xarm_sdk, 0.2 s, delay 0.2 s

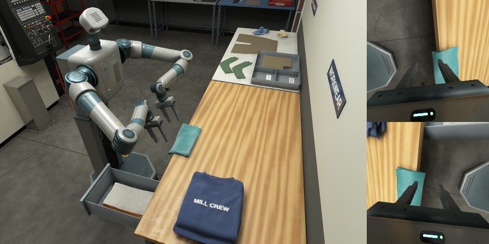R 461 -99 886, 40 0 -92, -92 0 -40, 69. L 461 121 885, 40 0 -92, 92 0 40, 68. Base. Camera 972 -1100 1941, -26 73 -63, 95 32 -2
right.set_servo_cartesian([461.5, -99.2, 886.3, -156.6, 0.0, -90.2])
right.set_gripper_position(455)
left.set_servo_cartesian([460.5, 120.8, 885.5, 156.6, 0.2, 90.1])
left.set_gripper_position(454)
base.move(0.0, 0.0, 0.0)

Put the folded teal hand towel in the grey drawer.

right.set_servo_cartesian([468.7, -101.0, 878.3, -146.1, 0.0, -90.2])
right.set_gripper_position(495)
left.set_servo_cartesian([467.0, 122.8, 878.5, 146.1, 0.2, 90.1])
left.set_gripper_position(500)
